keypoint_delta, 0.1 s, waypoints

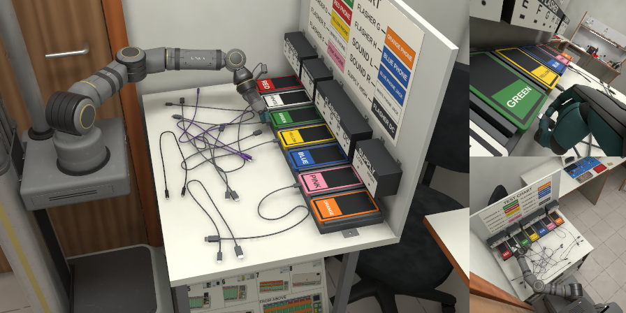R 86 933 1257, 31 95 2, 25 -6 -97, 2, tips 15 29 90, 15 49 92, 5 38 52. Base. Camera 1760, -1 65 76, 100 1 0

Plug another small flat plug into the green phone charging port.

R503501506503500484501499492t500507496i502493496m500499501
